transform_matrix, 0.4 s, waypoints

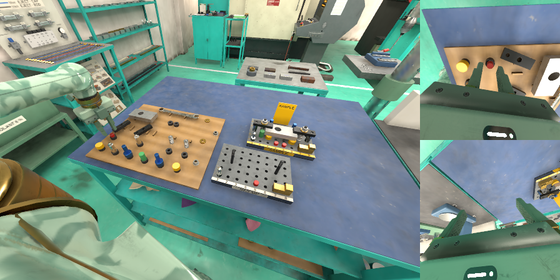R 533 -305 1059, 48 0 -87, 0 100 1, 110. L 325 634 918, 0 0 -100, 100 1 0, 31. Base. Camera 156 44 1324, 59 38 -71, 54 -84 0
right matrix: -0.875 0.001 0.485 0.533 0.004 1.000 0.004 -0.305 -0.485 0.006 -0.875 1.059; gripper: 0.110
left matrix: -0.005 1.000 0.001 0.325 1.000 0.005 0.004 0.634 0.004 0.001 -1.000 0.918; gripper: 0.031
base: 0.000 0.000 0.000

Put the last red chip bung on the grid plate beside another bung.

right matrix: -0.875 0.001 0.484 0.533 0.004 1.000 0.004 -0.305 -0.484 0.006 -0.875 1.059
left matrix: -0.005 1.000 0.002 0.325 1.000 0.005 0.003 0.634 0.003 0.002 -1.000 0.896
